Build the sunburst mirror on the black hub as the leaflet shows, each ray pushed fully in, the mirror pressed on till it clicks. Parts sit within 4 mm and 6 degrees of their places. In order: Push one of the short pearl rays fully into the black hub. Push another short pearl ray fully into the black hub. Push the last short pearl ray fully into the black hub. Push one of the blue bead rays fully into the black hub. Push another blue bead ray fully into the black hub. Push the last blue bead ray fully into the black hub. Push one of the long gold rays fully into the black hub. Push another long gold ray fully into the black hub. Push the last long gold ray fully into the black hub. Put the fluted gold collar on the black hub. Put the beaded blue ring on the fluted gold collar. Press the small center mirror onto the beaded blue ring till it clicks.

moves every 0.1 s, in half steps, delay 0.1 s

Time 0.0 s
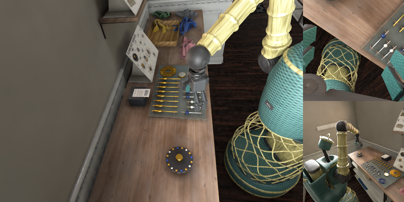C548 R530667395501600501480499598112e620564460

hold
R500496500
R500490500e500490500
R500480500e500480500
R502472500e500470500
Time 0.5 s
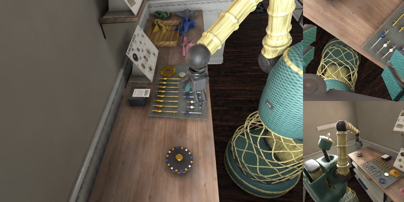C548 R530664395501600501480499598112e620562460

R502464500e500464500
R500454500e500460500
R500450500e502458502
R500452500e502458502
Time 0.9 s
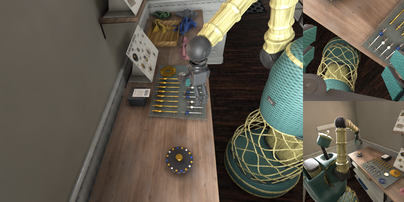C548 R530656395501600501480499598112e620555460

R500458498e500458500
R500462498e498460498
R500460500e500460500
R500458500e500460500
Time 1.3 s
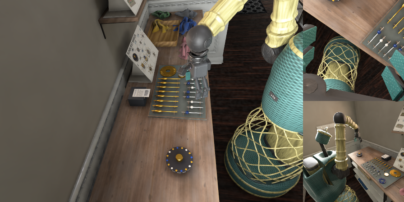C548 R530645394501600501480499598112e620544460

R502460500e500460500
R502460500e500460500
R500460500e500460500
R500460500e500460500
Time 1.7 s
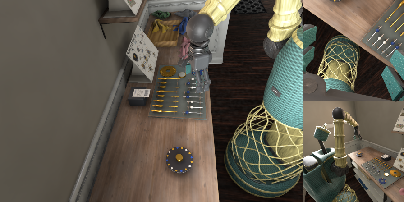C548 R530636395501600501480499598112e620535461

R500462500e500460500
R500460500e500460500
R500460500e500460500
R500460500e500460500
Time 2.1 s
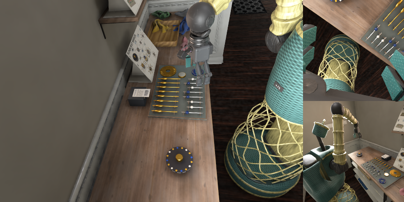C548 R530627395501600501480499598112e620526461

R500460498e500460500
R502462498e500460500
R502460500e500460500
R500460500e500460500
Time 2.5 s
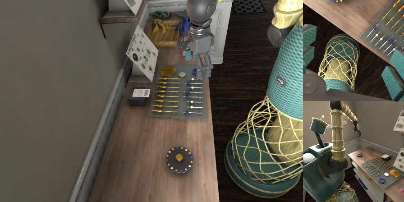C548 R530619394501600501480499598112e620517461

R500460500e500460500
R500460500e500460500
R500462500e500460500
R500468500e498460498
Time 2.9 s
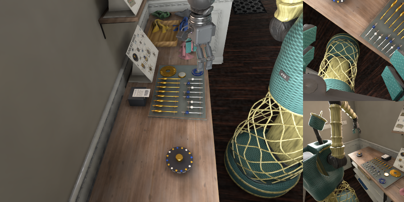C548 R530610395501600501480499598112e620508461

R500478500e496468499
R500488500e498482498
Re500496500
hold
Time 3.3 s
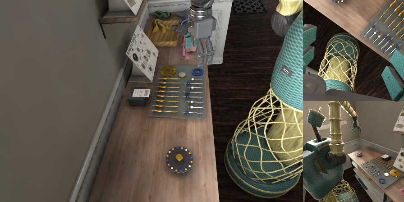C548 R530607395501600501480499598112e619504460

hold
hold
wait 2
R498504502
R491516511502504502500e486502504
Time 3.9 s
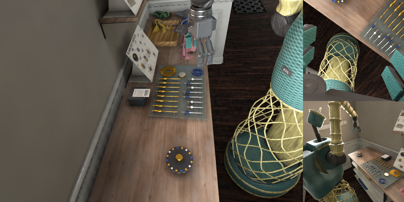C548 R530607395501600501480499598112e619504460

R484528520504506501500e477506507
R479540527506506501500e469510508
R474554534508508503500e459512511
R471566542510510503500e451516514
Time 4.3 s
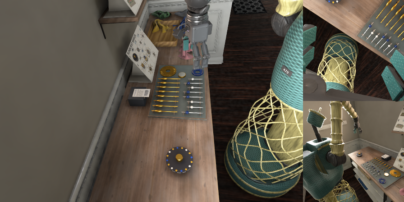C548 R526614400500600505484496599112e612506462

R470574546510512503500e446520517
R468584552511512505500e440524520
R469594556511512507500e434528521
R471602558511512507500e430532523
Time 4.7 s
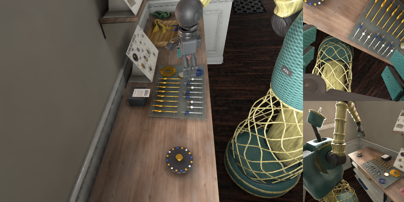C548 R520629409498599512492488599112e602510466

R477608557509510507500e426538524
R481616557509510507500e425544528
R487618556507508505500e425548528
R495622555505508505500e425552530
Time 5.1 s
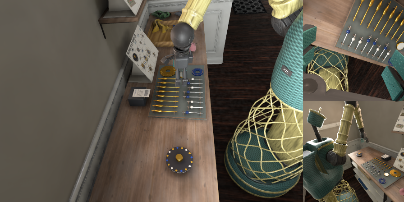C548 R514653422495598519501481598112e586518471

R502622550503508506500e427556529
R512622545499506506500e429558531
R519618540497504504500e434560533
R527612535494504503500e438562532
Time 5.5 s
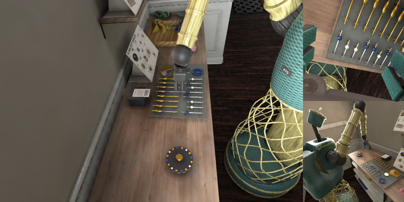C548 R515684434493598521507480598112e565535480

R534608528492506501500e444562533
R539600523490504499500e448562535
R543590519488504498500e456558532
R546580514488506498500e462554531
